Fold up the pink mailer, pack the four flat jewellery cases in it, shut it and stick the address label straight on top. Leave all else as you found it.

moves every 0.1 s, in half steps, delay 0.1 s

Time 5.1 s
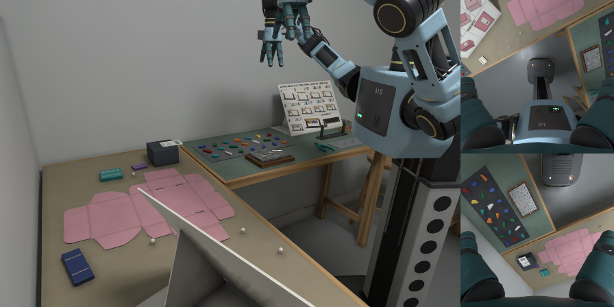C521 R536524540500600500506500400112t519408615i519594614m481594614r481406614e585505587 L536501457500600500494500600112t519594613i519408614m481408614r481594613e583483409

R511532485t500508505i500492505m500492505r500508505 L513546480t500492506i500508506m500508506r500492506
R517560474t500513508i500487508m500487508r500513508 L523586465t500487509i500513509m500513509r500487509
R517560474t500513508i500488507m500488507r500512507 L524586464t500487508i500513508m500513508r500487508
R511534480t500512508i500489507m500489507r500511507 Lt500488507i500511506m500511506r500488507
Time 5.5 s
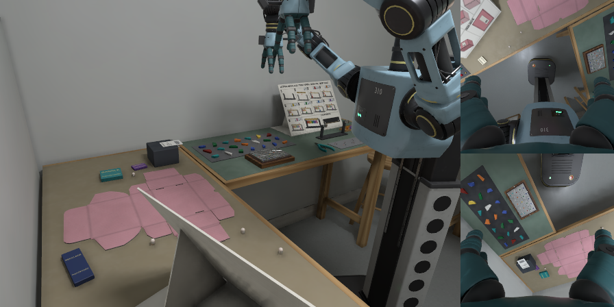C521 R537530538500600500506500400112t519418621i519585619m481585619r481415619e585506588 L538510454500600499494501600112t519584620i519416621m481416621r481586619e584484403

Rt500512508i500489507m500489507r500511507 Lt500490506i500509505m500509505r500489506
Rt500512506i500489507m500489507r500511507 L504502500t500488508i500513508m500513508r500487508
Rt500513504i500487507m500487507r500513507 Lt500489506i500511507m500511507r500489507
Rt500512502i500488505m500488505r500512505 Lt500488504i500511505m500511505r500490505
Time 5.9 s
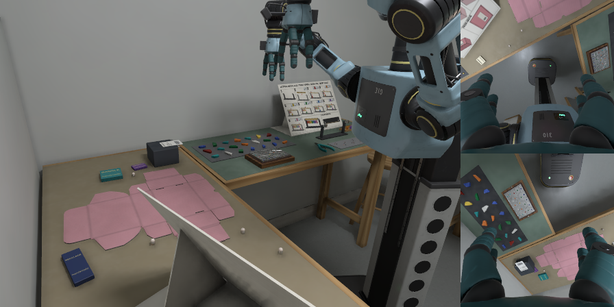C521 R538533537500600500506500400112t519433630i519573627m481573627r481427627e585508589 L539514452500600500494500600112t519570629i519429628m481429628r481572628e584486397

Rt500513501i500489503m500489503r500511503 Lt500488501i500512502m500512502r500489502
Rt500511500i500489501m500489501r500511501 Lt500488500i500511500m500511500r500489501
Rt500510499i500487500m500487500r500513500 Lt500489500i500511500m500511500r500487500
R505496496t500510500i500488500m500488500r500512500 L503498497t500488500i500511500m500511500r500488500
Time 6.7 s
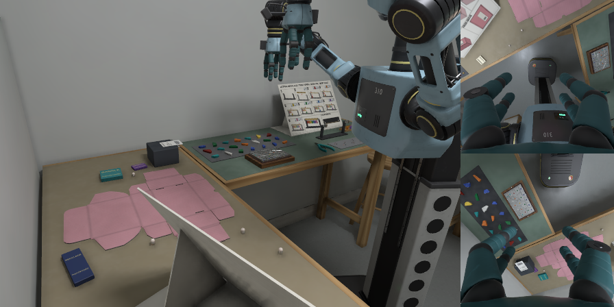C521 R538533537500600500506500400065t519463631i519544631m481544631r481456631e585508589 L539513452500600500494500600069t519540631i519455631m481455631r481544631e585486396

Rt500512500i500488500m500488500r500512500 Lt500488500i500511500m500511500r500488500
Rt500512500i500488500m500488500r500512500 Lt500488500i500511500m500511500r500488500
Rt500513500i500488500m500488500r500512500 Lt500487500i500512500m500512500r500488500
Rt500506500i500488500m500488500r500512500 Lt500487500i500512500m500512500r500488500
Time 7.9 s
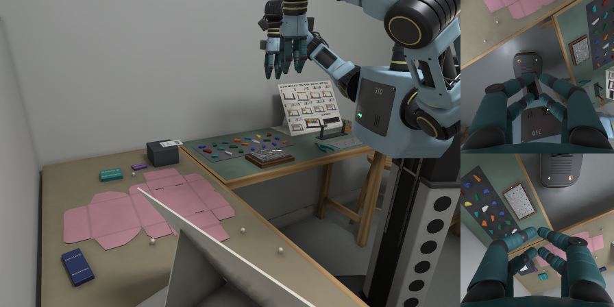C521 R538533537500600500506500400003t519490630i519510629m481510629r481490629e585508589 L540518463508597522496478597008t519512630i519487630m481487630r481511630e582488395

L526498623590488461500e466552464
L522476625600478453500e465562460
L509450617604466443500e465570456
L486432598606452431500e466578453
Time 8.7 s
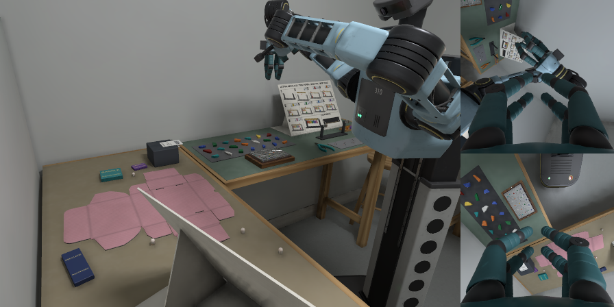C521 R538533537500600500506500400011t519486631i519514631m481514631r481486631e585508589 L538505498516520597438426526012t519514631i519486631m481486631r481514631e572507383

L343530436560402381500
L349582410543402377500
L372630392525404375500e512580456
L410666379508410376500e520572458
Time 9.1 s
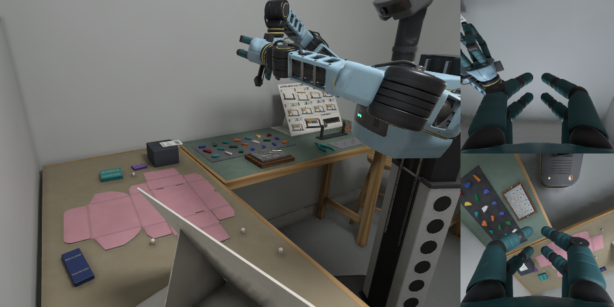C521 R538533536500600500506500400011t519486631i519514631m481514631r481486631e585508589 L509508489457490590411491456012t519514631i519486631m481486631r481514631e572521375

L458696375494418377500e522566463
L509710373480428381500e525558466
L557710375470438383500e527550470
L600698380461450388500e527544472
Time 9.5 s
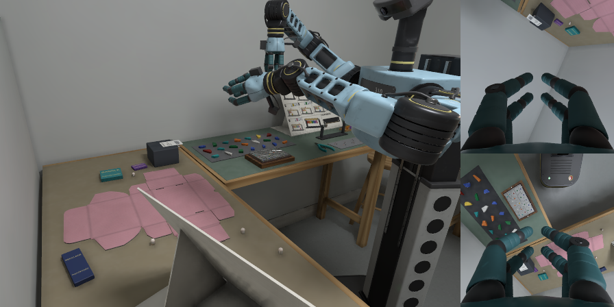C521 R538532536500600500506500400011t519486631i519514631m481514631r481486631e585508589 L501541467428534561452539421012t519514631i519486631m481486631r481514631e576533368

L632676384455462395500e526540479
L651650387452472403500e528532478
L657618393451482410500e522532485
L654590401453488420500e519526488
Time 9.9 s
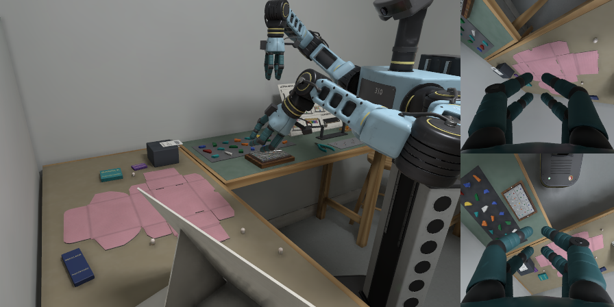C521 R538532536500600500506500400011t519486631i519514631m481514631r481486631e585508589 L522571448452581533494535406012t519514631i519486631m481486631r481514631e581540363

L643562410454494430500e514520492
L623542420460498443500e514514492
L603526435466500453500e510510494
L579516449474502463500e509510494
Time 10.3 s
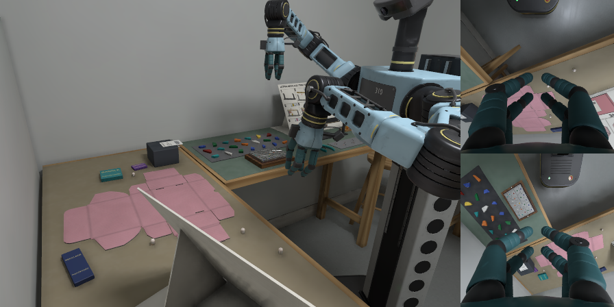C521 R538532536500600500506500400011t519486631i519514631m481514631r481486631e585508589 L546582433485598510507511401012t519514631i519486631m481486631r481514631e586544360

L555506465481502473500e503508497
L530502479
hold
hold
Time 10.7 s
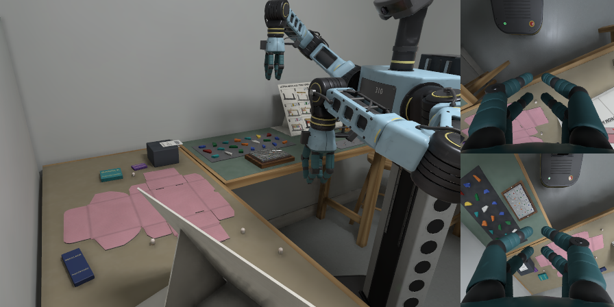C521 R538532536500600500506500400011t519486631i519514631m481514631r481486631e585507589 L555583427499600501507501400012t519514631i519486631m481486631r481514631e587545359

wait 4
L503500501
hold
hold
L503498501
hold
hold
hold
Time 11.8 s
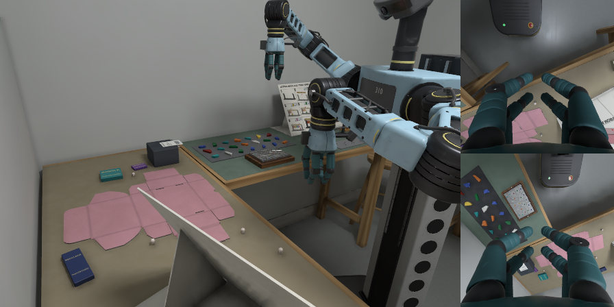C521 R538532536500600500506500400011t519486631i519514631m481514631r481486631e585507589 L555583427500600500507500400012t519514631i519486631m481486631r481514631e587545360

R502502499
R500512496502500499500
R498530490504500499500e486512497
R497552482507498497500e473524496
R496574474509498496500e462538496
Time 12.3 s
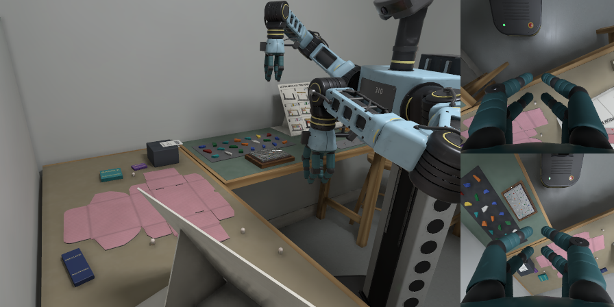C521 R538534536501600501506501400011t519486631i519514631m481514631r481486631e584508589 L555583427500600500507500400012t519514631i519486631m481486631r481514631e587545360

R500594468510496498500e455550495
R507608463510496498500e453564495
R513616458e453576495
R521618455e457584496
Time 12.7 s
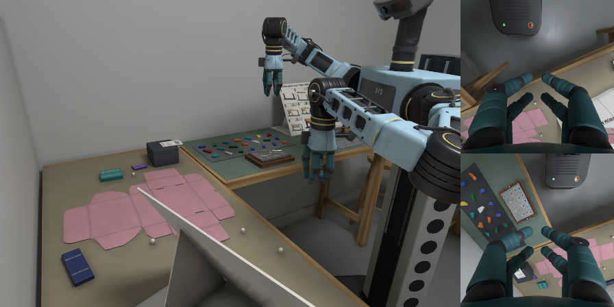C521 R537549531502600507508507401012t519486631i519514631m481514631r481486631e577515588 L555583427500600500507500400012t519514631i519486631m481486631r481514631e587545360

R529616454498498501500e464590495
R537608457494498502500e476592499
R542596459491500504500e485592500
R541582464489502504500e494584502 Le500496500
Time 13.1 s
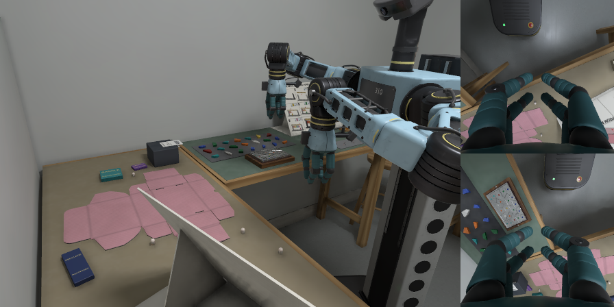C521 R541568523502600508509508401012t519486631i519514631m481514631r481486631e571530587 L555583427500600500507500400012t519514631i519486631m481486631r481514631e587545360

R539566469488504503500e503572503
R533550474490504502500e504556500 Le499502498
R525532481492504501500e504540500
R515518490e502526499
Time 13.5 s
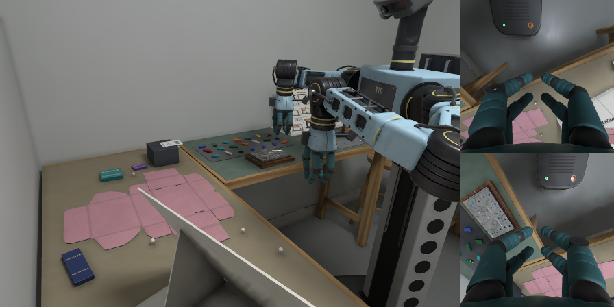C521 R547581518500600502508502400012t519486631i519514631m481514631r481486631e571542587 L555583427500600500507500400012t519514631i519486631m481486631r481514631e587544359

hold
hold
hold
hold
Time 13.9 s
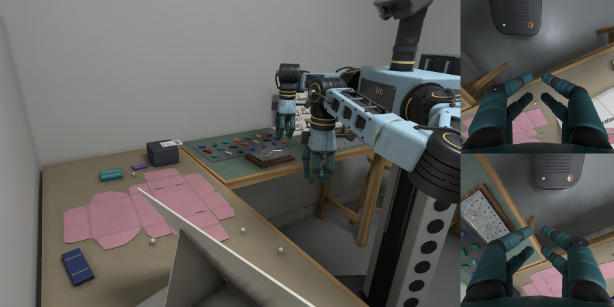C521 R549583516500600500507500400012t519486631i519514631m481514631r481486631e571545587 L555583427500600500507500400012t519514631i519486631m481486631r481514631e587545360

hold
R501500502
R501500504
hold
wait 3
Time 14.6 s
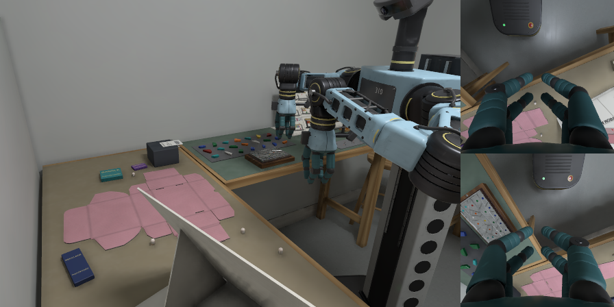C521 R549583517500600500507500400012t519486631i519514631m481514631r481486631e571545588 L555583427500600500507500400012t519514631i519486631m481486631r481514631e587545360

B504496503
B510487510
L499500503 B519477518
B527468525
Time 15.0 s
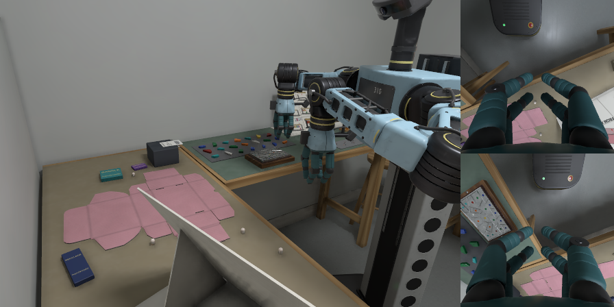C521 R546583517500600501508501400012t519486631i519514631m481514631r481486631e568545589 L554583427500600500508500400012t519514631i519486631m481486631r481514631e586545361

B534460531
B539454536
B543451539
B544450540
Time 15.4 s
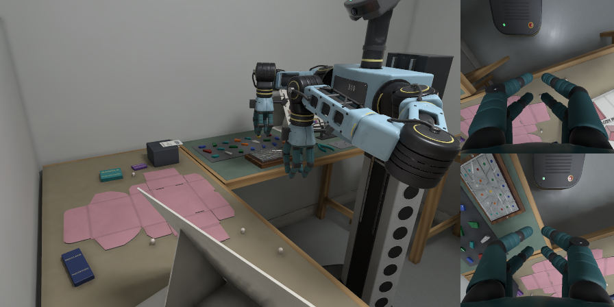C521 R527583526500600500518500402012t519486631i519514631m481514631r481486631e545545597 L542583437500600500517500402012t519514631i519486631m481486631r481514631e582545372

B544450540
B542452538
B537457534
B531463529
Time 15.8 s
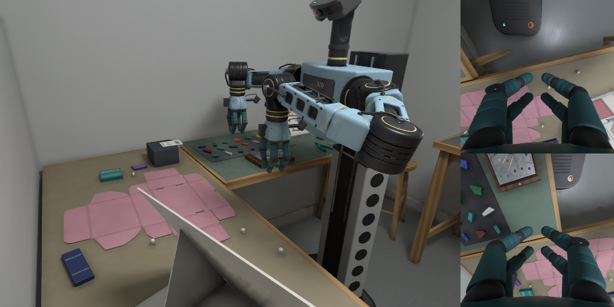C521 R505583531500600500527500404012t519486631i519514631m481514631r481486631e512545605 L530583444500600500527500404012t519514631i519486631m481486631r481514631e575545385

B524471523
B517480515
B508491507
hold
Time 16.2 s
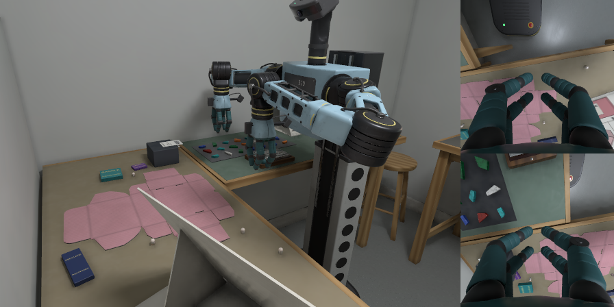C521 R489583534500600500534500406012t519486631i519514631m481514631r481486631e492545608 L520583449500600500534500406012t519514631i519486631m481486631r481514631e570545393

hold
hold
hold
hold
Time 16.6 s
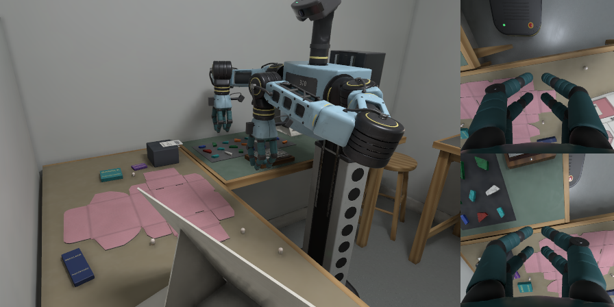C521 R490583533500600500534500406012t519486631i519514631m481514631r481486631e491545608 L521583449500600500534500406012t519514631i519486631m481486631r481514631e570545393

hold
hold
hold
R458514482498498505500 L468518470491512499500
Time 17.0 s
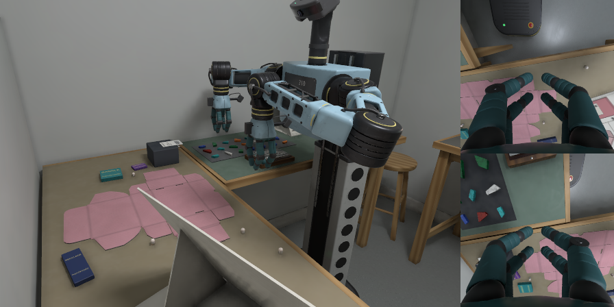C521 R490583534500600500534500406012t519486631i519514631m481514631r481486631e491545608 L520583449500600500534500406012t519514631i519486631m481486631r481514631e569545393

R413532466496496510500 L432538439483526500500
R375546451494494513500 L404554412474536500500
R362550448495494515500 L396558402472540500500
R362548448493494516500 L396556402470540501500
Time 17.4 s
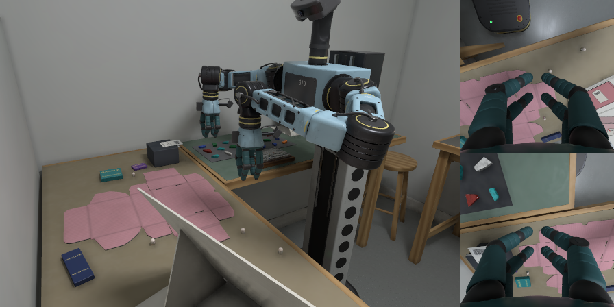C521 R479587529497600498536500407012t519486631i519514631m481514631r481486631e489548604 L512588441500600493523493403012t519514631i519486631m481486631r481514631e567547394

R365546449492494518500 L398556403469540504500
R366548451492492518500e477510443 L398556403469540504500
R365548449492492518500 L398556401469540504500e457506522
R363548450492492518500 L396556402468540502500e459502521
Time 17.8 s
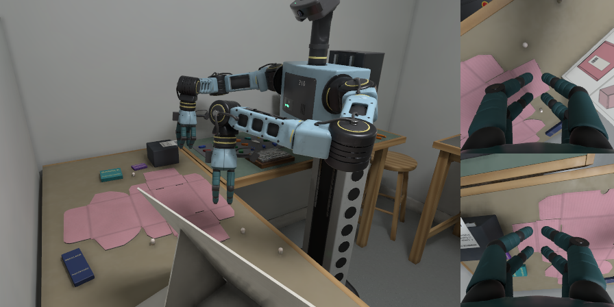C521 R453597519489599494540499408012t519486631i519514631m481514631r481486631e485551595 L492599422497597476498476403012t519514631i519486631m481486631r481514631e561549397

R362548448492494518500 L398558403469540504500
R362548448492494518500 L409562414473536502500
R367548448492494518500 L425566427477530503500
R380554454494494517500 L452572450484520504500
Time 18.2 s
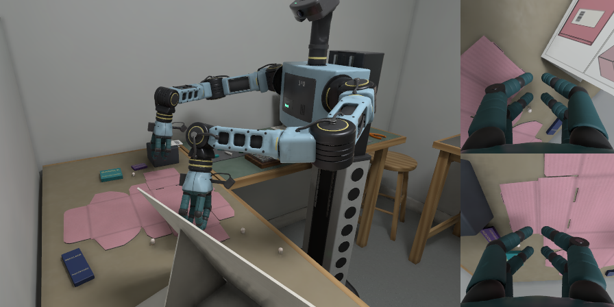C521 R432604511482598491543499410012t519486631i519514631m481514631r481486631e482552582 L477608408491593464480463409012t519514631i519486631m481486631r481514631e553551401

R401560462495496515500 L477574470
R434568475496498512500 L493564488
R464570486 L500548496
R485562495 L502528499
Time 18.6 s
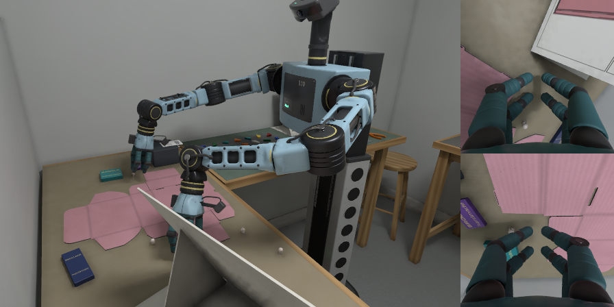C521 R413616503476596487545500411012t519486631i519514631m481514631r481486631e482555565 L470621401487590459472457414012t519514631i519486631m481486631r481514631e550555404

R497550499 L503512503
R506530504 L505504513
R515516509 L509502522
R518504519 L512500530
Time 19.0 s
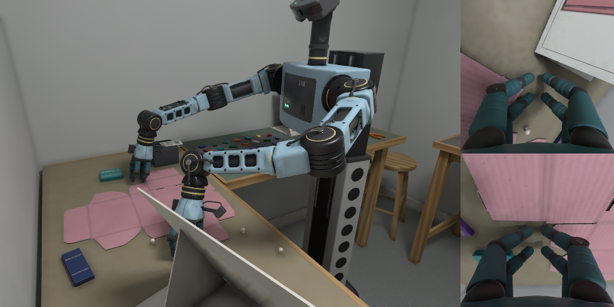C521 R412623503474596487545500411011t519486631i519514631m481514631r481486631e483559561 L471624401486590459473456414010t519514631i519488630m481488631r481514631e550556404

R522504528 L513500533i500497501m500497501
R521504535 L512500534500502500500i500496501m500496501
R519504537500502500500 L513500533
R519504537 L513500533i500495501m500496501
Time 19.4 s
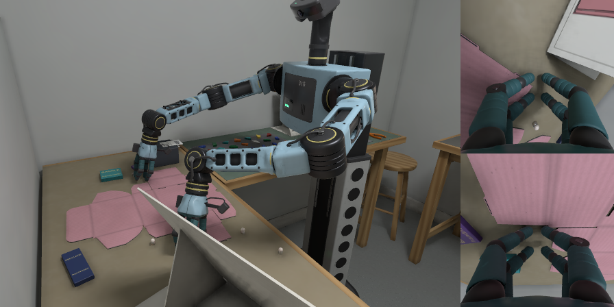C521 R415623507474596487545500411011t518486631i519514631m481514631r481486631e483560568 L472624407486590458472456415010t519514631i519488630m481488631r481514631e551557404

R521504537 L515500533500502500500m500496501
R529504534e503498544 L520502529m500495501
R534504531499502498500i500501501 L525502524499502498500i500495502
R541504527t500499501 L531502522501502497500
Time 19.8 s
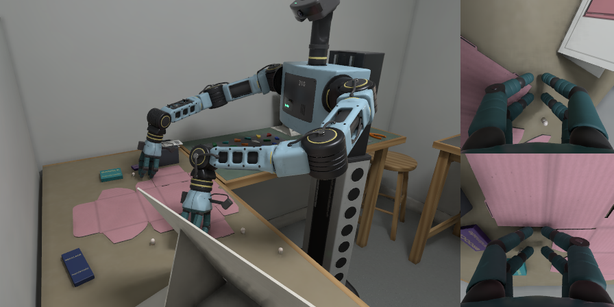C521 R418623512473595487544500410011t518486631i519513631m481514631r481486631e483560576 L474623411485590458472456415011t519514631i519487630m481487631r481514631e551557404

R543504526 L533502519i500495502
R544504523502502499500 L535502518502502499500
R541498522 L533496517i500494502
R536466515502498499500i500502500 L520468513502498499500m500495502
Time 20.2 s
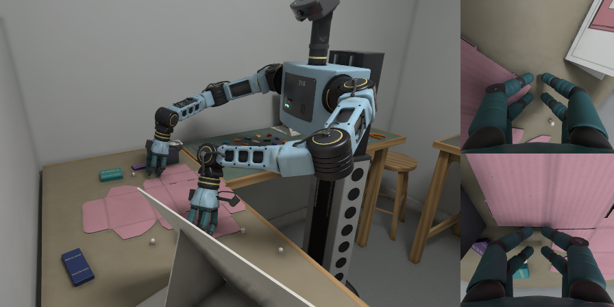C521 R425623516473595487543500410011t518486631i519513631m481514631r481486631e485560584 L480623415485590459470456415011t519514631i519487631m481486631r481514631e554557402

R535434507506488498500t501499500 L506438510504490500500m500496502
R563418501511464496500i500501500 L491430525512468504500i500498500m500500501
R603428499519440493500t500500499 L483444548519446505500i500502499m500503499e458486524
R636442501523424493500i500499500 L478462567526432507500i500504499e444498538
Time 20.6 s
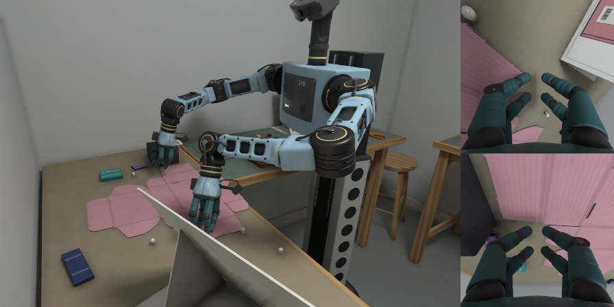C521 R433614517475596488553503415014t519485631i519515631m481514631r481486631e485557590 L481615418488591461479460411016t519514631i519482632m481483632r481514631e555555401

R648450503527418491500 L475472577528426506500
R652454501527416491500 L475476577529424508500
R654458496527414491500 L477480576529424508500
R650468482525414498500e491482489 L477480576530424510500
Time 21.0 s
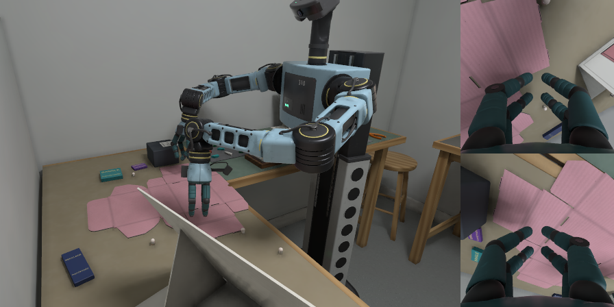C521 R457606518483598492585511449013t519485631i519514631m481514631r481486631e486553596 L476610430498596474521474406012t519514631i519486631m481485631r481514631e546555407

R645482469522414506500 L479480575530426510500
R637500449516416517500 L477482576530424510500
R630516432510416526500 L478486574527424508500
R625528419505418533500 L476490574522422506500
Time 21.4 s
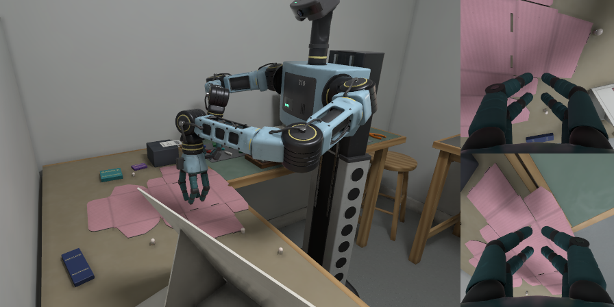C521 R480603512480598495598520496012t519485631i519514631m481514631r481486631e485551592 L472607443501600490560492421012t519514631i519486631m481485631r481514631e540558413

R620538417501424540500 L475498573516422507500
R605554429493442552500 L473506571509420505500
R590562446484464561500 L472512570503418503500
R561548469482482546500 L470514570501418502500e464506560
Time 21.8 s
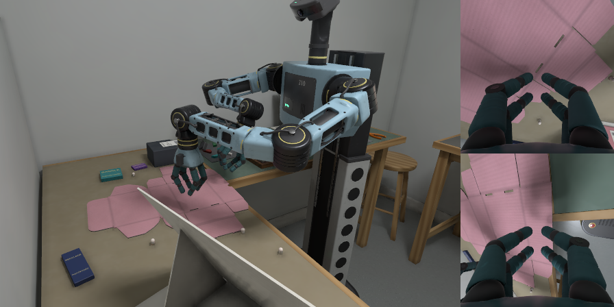C521 R498610499460590484583544534012t519485631i519514631m481514631r481486631e482556576 L468607455501600499590499456012t519514631i519486631m481485631r481514631e536561420

R535526486487492527500 L470516570501418502500e466504561
L470518570501418502500
L470518570501418502500
L472518570499420503500
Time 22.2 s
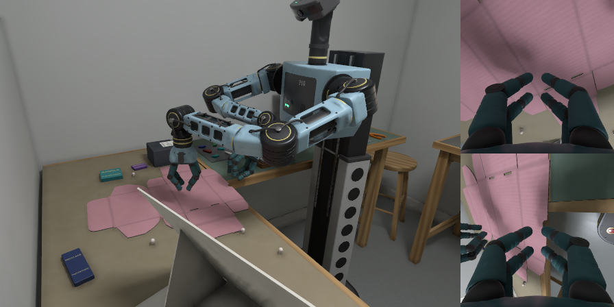C521 R504615496447581475573559534012t519485631i519514631m481514631r481486631e483561566 L462610467501600500600499502012t519514631i519486631m481485631r481514631e530562430

L472518565499424503500
L482512546499446503500
hold
hold
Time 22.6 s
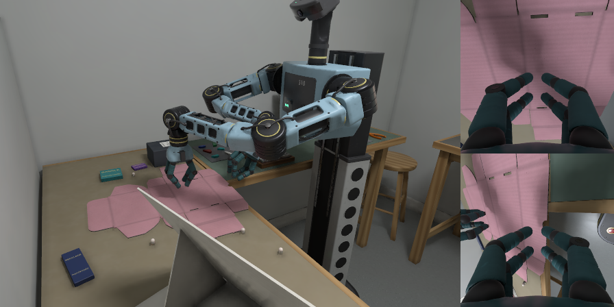C521 R504615496447581475573559534012t519485631i519514631m481514631r481486631e483561566 L458613476501600500592499538012t519514631i519486631m481485631r481514631e526562442

L503500501501498502500
hold
hold
L502498499
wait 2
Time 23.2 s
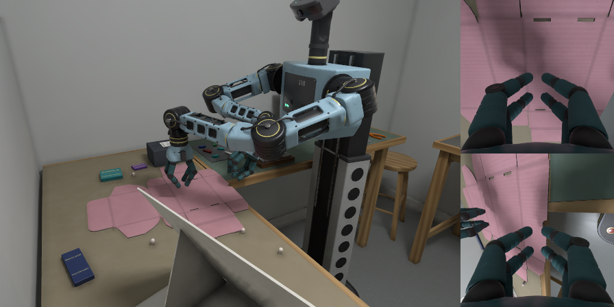C521 R504615496447581475573559534012t519485631i519514631m481514631r481486631e483561566 L457613477500600500591500542012t519514631i519486631m481485631r481514631e526563442

hold
L502498499
hold
L502498499
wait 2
R498522501497498503500t500493500i500508500m500508500r500492500 L501522497
R496544500497498508500 L499546496500498500500
R490564497496498510500 L497558497
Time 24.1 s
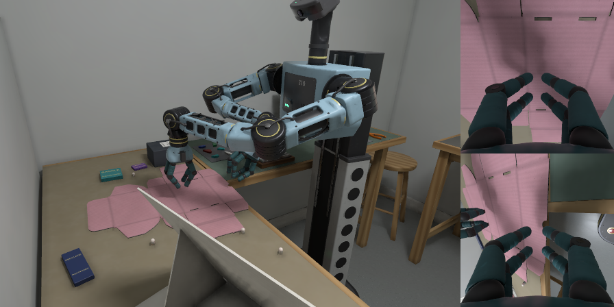C521 R504617496446580474573560534019t519482631i519517631m481517631r481483631e484561567 L457615477500600500591500543012t519514631i519486631m481485631r481514631e526563443

R488564496496498510500 L497554497
R482546492 L499542498
R476522488497500503500 L502532499
R473500487 L503518501
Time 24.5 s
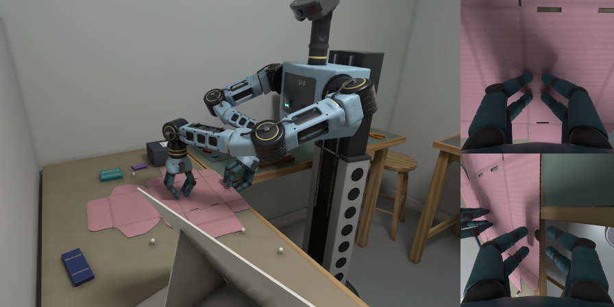C521 R501626495442577472569564534027t519479631i519522631m481522631r481478631e485565566 L456624476500600500590500543012t519514631i519486631m481485631r481514631e526565445

R476486488499500498500
R477474490500500496500 Lm500501500
R479464491503500492500
R469452487508500484500
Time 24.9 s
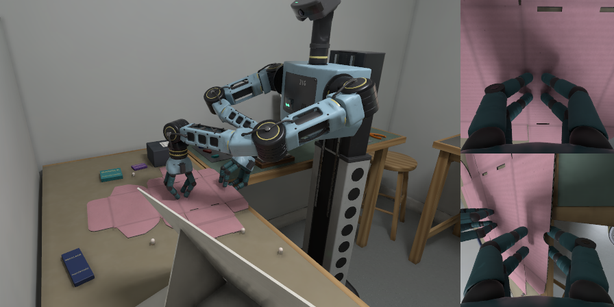C521 R497625493443577472570564533028t519478631i519522631m481523631r481478631e484563567 L456624476499600500590501543012t519514631i519486631m481485631r481514631e526566445

R455444479513500473500
R439444473518500465500m500497499 Lt500501501
R431448468519500462500i500496499m500495499 Lt500503502r500502502
R426460465516500465500m500493499 Lr500504502
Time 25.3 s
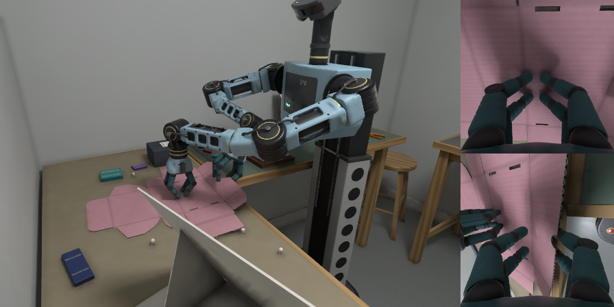C521 R491616490455587479578549538031t519478631i519526632m481526632r481478631e482557569 L457624476500600500590500543010t519511630i519485631m481486631r481512630e526565446

R435472468509500475500i500494499m500493499 Lt500505502
R472490485501500491500i500492499m500492499 L502514499t500505502r500505502
R516506507495500509500i500492498m500491498 Lt500505502
R550516523490500519500i500492498 Lt500505502m500499500r500505502
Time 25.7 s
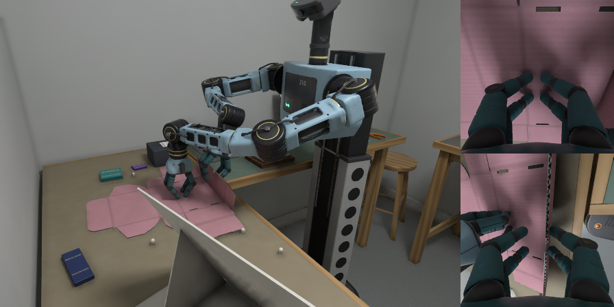C521 R482612486467593484584537540030t519478631i519525632m481525632r481478631e481552568 L456624476500600500590500543010t519512630i519486631m481487631r481513630e526565446

R564522530488500524500i500493498m500492498 Lt500505502
R561528529487500527500e504520500 Lt500505502m500498501r500505502
R550530523486500529500m500496499
R534524514489500522500i500501501 Lt500506502m500498501
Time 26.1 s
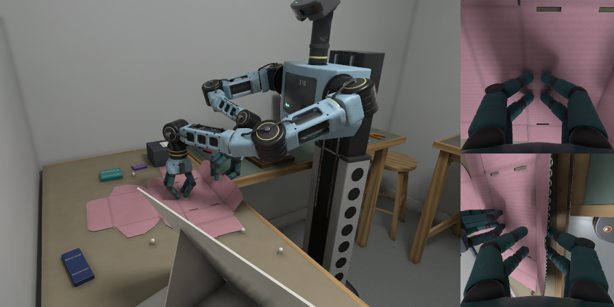C521 R492616491454586478578551537024t519478631i519518630m481518630r481478631e482555570 L456624476500600500590500543010t519513631i519487631m481487631r481513631e526566445

Ri500504501m500503501 Lm500497501
Rm500505501 Lr500505503
Li500499501r500506503
hold
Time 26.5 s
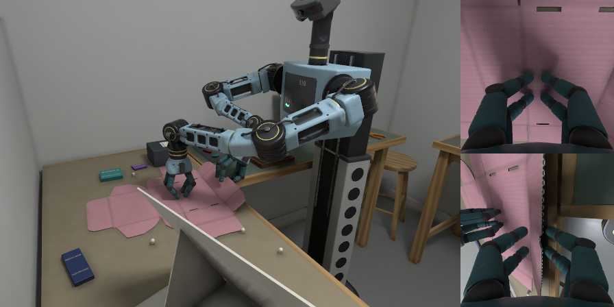C521 R494618492448582475574558535026t519478631i519521631m481520631r481478631e482558568 L456624476500600500590500543010t519513631i519487631m481487631r481513631e526566445

Lt500506502m500497501
Li500498500
Lt500506502
Lr500507502
hold
Li500499501
Lt500507502r500508503
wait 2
L500500500
hold
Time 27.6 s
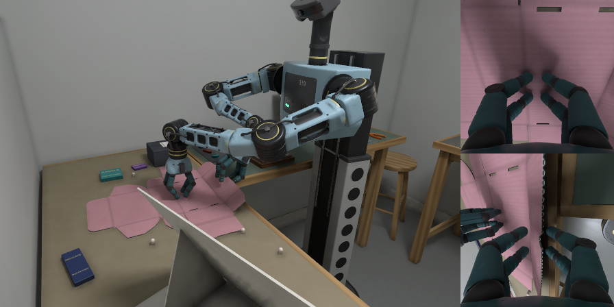C521 R494618492448582475574558535027t519478631i519522631m481521631r481478631e482558568 L456624476500600500590500543013t519515631i519486631m481486631r481513631e526566445

Lm500498501r500508502
R502498499 Lt500503501i500501500m500501500
hold
Lt500501500m500502499
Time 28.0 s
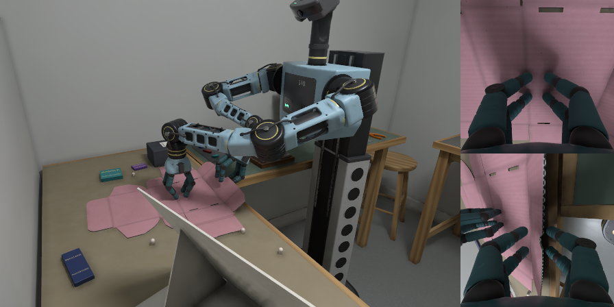C521 R494618492448582475574557535027t519478631i519522631m481521631r481478631e482558568 L456623476500600500590500543016t518518632i519485632m481484632r481517632e526565446

L502498499t501500500r500503500
Lt500499500
Lr500502500
Lt500498499r500497499
Rt500502500i500498500m500498500r500503500 Lt500500499i500497499m500497500r500498499
